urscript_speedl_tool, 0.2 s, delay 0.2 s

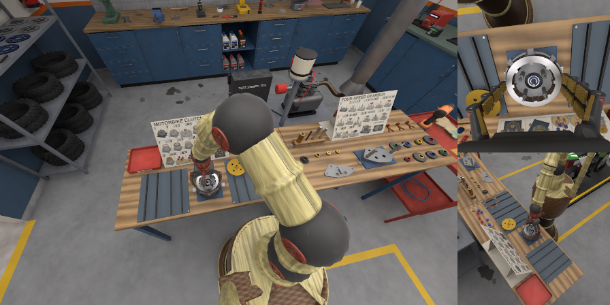R -115 848 380, 0 100 0, -99 0 -14, 121. Base. Camera 925, 0 83 56, 100 0 0

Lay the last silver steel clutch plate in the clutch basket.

speedl(in_tool([0.001, 0.005, 0.012, 0.00, 0.00, 0.00]), a=5)
rq_move(31)
set_base([0.000, 0.000, 0.00])
